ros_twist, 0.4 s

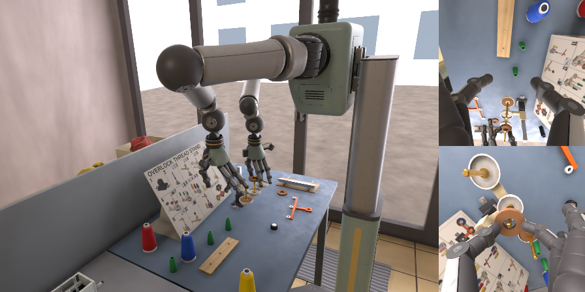R 318 2 162, 2 -2 -100, -87 50 -2, 29, tips 0 -25 144, 23 78 145, 0 22 145, -23 78 146. L 321 298 247, 0 0 -100, 100 1 0, 56, tips 0 37 145, 23 -102 129, 0 -36 147, -23 -102 129. Base. Camera -169 1039 701, 51 -80 -33, -85 -52 -5

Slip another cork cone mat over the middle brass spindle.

right_twist: {linear: {x: 0.002, y: 0.000, z: -0.110}, angular: {x: 0.00, y: 0.00, z: 0.00}}
right_gripper: {position: 0.014}
right_thumb: {thumb_x: 0.000, thumb_y: 0.000, thumb_z: 0.000}
right_index: {index_x: 0.000, index_y: 0.000, index_z: 0.000}
right_middle: {middle_x: 0.000, middle_y: 0.000, middle_z: 0.000}
right_ring: {ring_x: 0.000, ring_y: 0.000, ring_z: 0.000}
left_twist: {linear: {x: 0.000, y: 0.000, z: 0.000}, angular: {x: 0.00, y: 0.00, z: 0.00}}
left_gripper: {position: 0.056}
left_thumb: {thumb_x: 0.000, thumb_y: 0.000, thumb_z: 0.000}
left_index: {index_x: 0.000, index_y: 0.000, index_z: 0.000}
left_middle: {middle_x: 0.000, middle_y: 0.000, middle_z: 0.000}
left_ring: {ring_x: 0.000, ring_y: 0.000, ring_z: 0.000}
cmd_vel: {linear: {x: 0.000, y: 0.000}, angular: {z: 0.000}}
